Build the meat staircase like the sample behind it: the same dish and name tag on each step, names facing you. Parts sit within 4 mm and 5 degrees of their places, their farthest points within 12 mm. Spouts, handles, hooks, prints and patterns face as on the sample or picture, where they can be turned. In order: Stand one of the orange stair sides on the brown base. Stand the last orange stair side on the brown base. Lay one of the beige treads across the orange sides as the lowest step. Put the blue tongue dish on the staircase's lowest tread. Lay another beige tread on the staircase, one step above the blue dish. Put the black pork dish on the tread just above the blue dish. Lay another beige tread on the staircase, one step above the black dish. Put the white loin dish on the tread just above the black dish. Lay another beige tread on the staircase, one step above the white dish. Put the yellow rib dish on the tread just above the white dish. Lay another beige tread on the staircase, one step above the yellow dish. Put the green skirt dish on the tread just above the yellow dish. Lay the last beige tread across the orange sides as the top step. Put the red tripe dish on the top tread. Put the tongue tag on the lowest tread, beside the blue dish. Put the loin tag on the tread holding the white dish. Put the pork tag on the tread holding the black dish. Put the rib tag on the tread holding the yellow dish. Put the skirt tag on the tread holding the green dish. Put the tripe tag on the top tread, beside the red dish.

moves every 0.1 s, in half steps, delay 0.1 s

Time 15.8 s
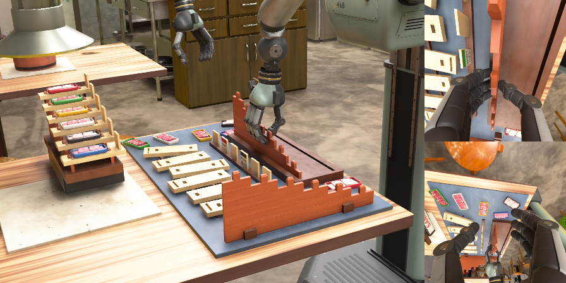C520 R484593693515596479581500559058t500461645i523537647m500537647r477537647e528509758 L532630609489599498592511538007t500513645i523489647m500489647r477489647e556515552

Lt500507500i500494500
Lt500503500m500497500
hold
L503498499
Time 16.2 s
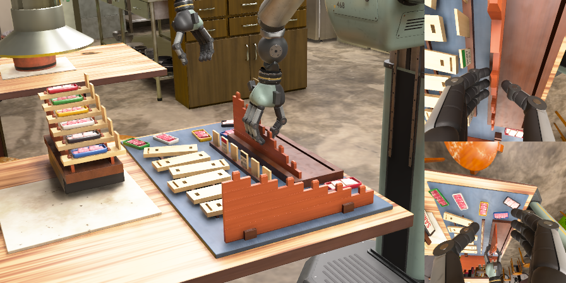C520 R484593693515596479581500559058t500461645i523537647m500537647r477537647e528509758 L532630609489599498592511538021t500521645i523482647m500482647r477482647e556515552

L503484499
L503466499
L503444495500496500500
L505430485498492499500
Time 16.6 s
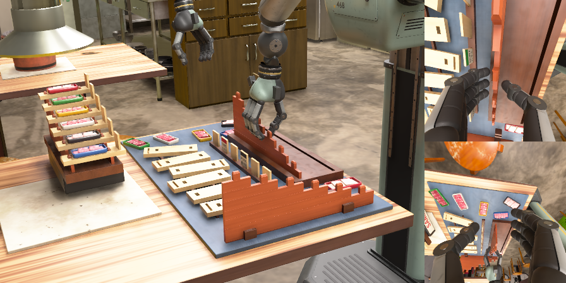C520 R484593693515596479581500559058t500461645i523537647m500537647r477537647e528509758 L532623608489599498591511539021t500521645i523482647m500482647r477482647e557510551

L510436458498478499500
L512458428500462500500
L515474409500452500500
L515482403500450500500
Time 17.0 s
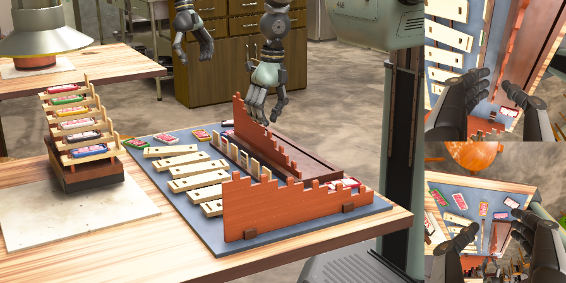C520 R484593694515596478581500559058t500461645i523537647m500537647r477537647e528509758 L534613598490599495582511557021t500521645i523482647m500482647r477482647e563505544

L516484405501450498500
L517486408501450498500e554494446
L517488403498448499500
L515490404498450499500
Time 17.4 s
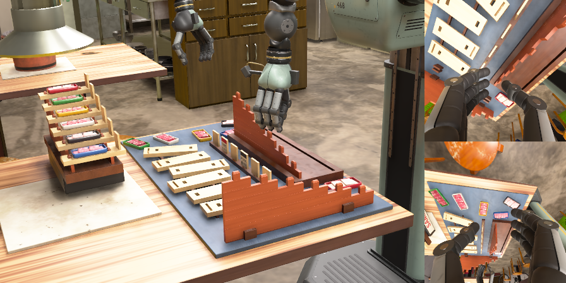C520 R484593693515596479581500559058t500461645i523537647m500537647r477537647e528509758 L537610577493599493555510583021t500521645i523482647m500482647r477482647e576503530

L515492403500448500500
L515492403500448500500
L517494403501450498500
L517494403501450498500
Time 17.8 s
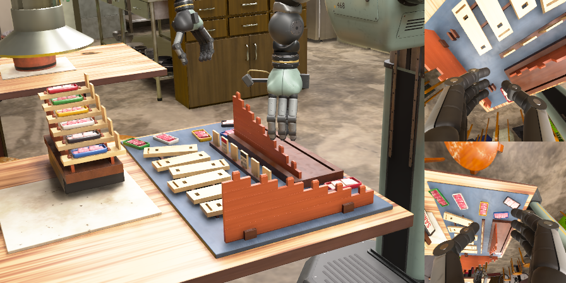C520 R484593693515596479581500559058t500461645i523537647m500537647r477537647e529509758 L540609556497600491519510598021t500521645i523482647m500482647r477482647e589504519

L517498403498450499500e547506472
L516500405498450499500
L515502409500452500500
L515508418500456500500
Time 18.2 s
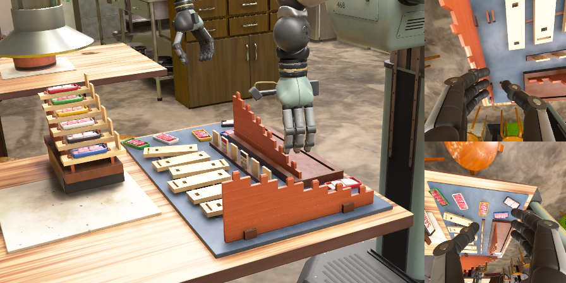C520 R484593693515596479581500559058t500461645i523537647m500537647r477537647e529509758 L543609536502600491482509598021t500521645i523482647m500482647r477482647e600506512

L511514438500468500500
L507518459500478500500
L505514480
hold
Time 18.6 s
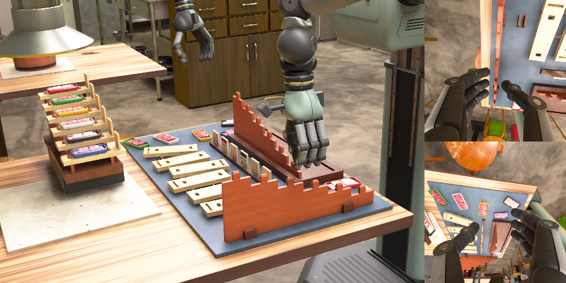C520 R485593693515596479581500559058t500461645i523537647m500537647r477537647e528509758 L545612523504600492461509592021t500521645i523482647m500482647r477482647e606510509

hold
hold
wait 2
L501498503
L501498503500498500500
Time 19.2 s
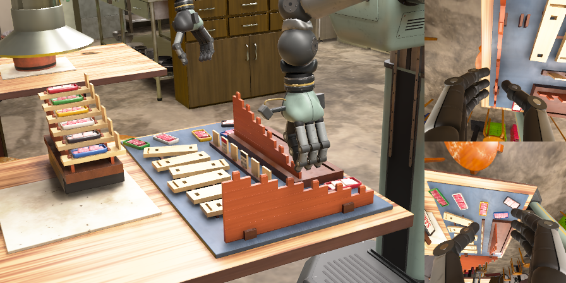C520 R484593693515596479581500559058t500461645i523537647m500537647r477537647e528509758 L545612524504600492461509592021t500521645i523482647m500482647r477482647e606511509

hold
hold
L503514499
L503530499
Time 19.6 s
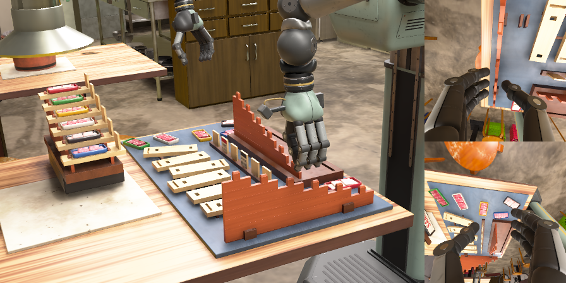C520 R484593693515596479581500559058t500461645i523537647m500537647r477537647e528509758 L545612524504600492460509591021t500521645i523482647m500482647r477482647e606511509

L503548499
L503558499e481522502
L503558499e481524502
L502550501497500501500e485532499
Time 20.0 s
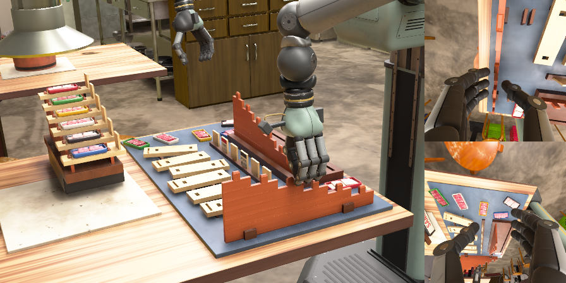C520 R484593693515596479581500559058t500461645i523537647m500537647r477537647e528509758 L545623524504600492460509591021t500521645i523482647m500482647r477482647e602516509

L502538501e490536497
L503524499e494526499
L503512499e498512499
Le498508499
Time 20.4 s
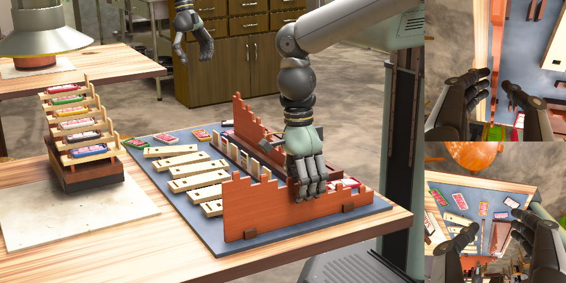C520 R484593693515596479581500559058t500461645i523537647m500537647r477537647e529509758 L545630524504599491460510591021t500521645i523482647m500482647r477482647e601521508

hold
hold
Lt500499500i500502500m500502500r500502500
Lt500495500i500505500m500505500r500505500
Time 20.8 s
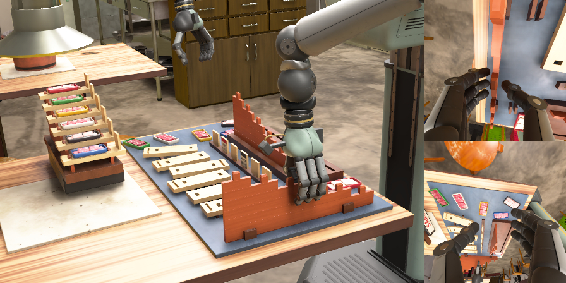C520 R485593693515596479581500559058t500461645i523537647m500537647r477537647e528509758 L545631524504599491460510591021t500521645i523482647m500482647r477482647e601522508

Li500505500m500505500
Lt500495500i500505500m500505500r500505500
Lt500495500i500505500m500506500r500505500
Lt500495500i500505500m500506500r500505500
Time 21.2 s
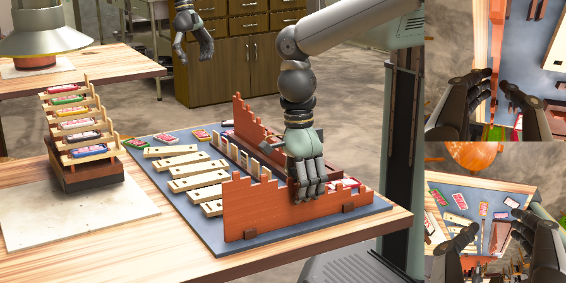C520 R485593693515596479581500559058t500461645i523537647m500537647r477537647e528509758 L545631524504599491460510591011t500516645i523487647m500487647r477487647e601522508

Lt500495500i500506500m500506500r500505500
Lt500495500i500506500m500506500r500505500
Lt500501500i500501500m500501500r500506500
Lt500491496i500505497m500506497r500505498
